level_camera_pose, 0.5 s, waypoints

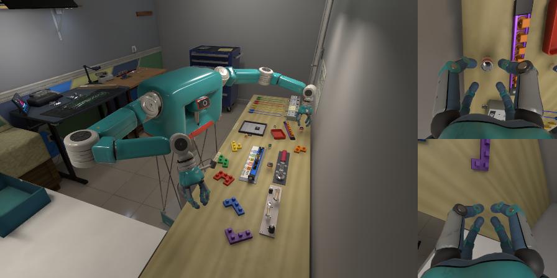R -41 578 536, 29 88 -37, -41 -24 -88, 22, tips 0 -18 123, 17 0 123, 0 17 123, -18 0 123. L 601 675 1299, 0 100 -1, -85 0 -53, 53, tips 0 33 123, 33 0 123, 0 -33 123, -33 0 123. Base. Camera 745, -1 52 85, 100 2 0
R490644384529588463459476412022t500500500i500500500m500500500r500500500 L650669575500600499415500447053t500500500i500500500m500500500r500500500 B500500500

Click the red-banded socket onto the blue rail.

L651669575500600500402500481053
